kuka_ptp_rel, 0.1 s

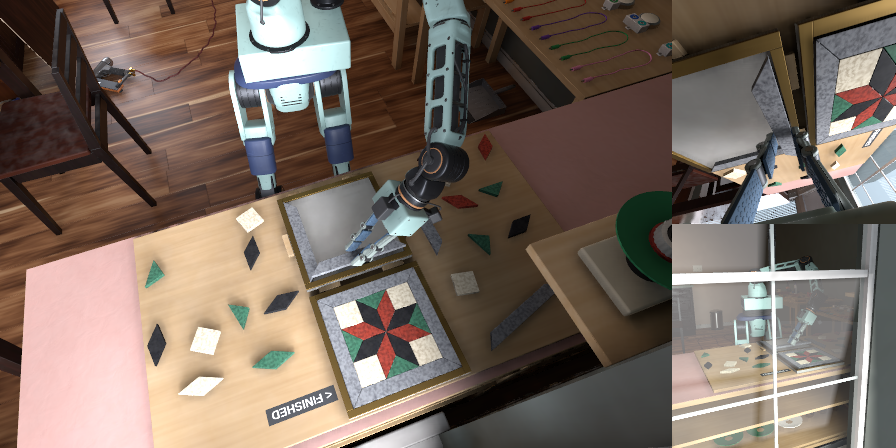R joints -61 76 -56 84 26 51 92, 563 93 70, 11 -57 -81, 98 17 1, 26. Torso joints 386. Base. Camera 960 16 870, -51 5 -86, 16 99 -4

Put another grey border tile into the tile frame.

PTP_REL {A1 0.20, A2 0.12, A3 0.05, A4 -0.14, A5 0.02, A6 -0.08, A7 -0.05}
GRIP(18.1)
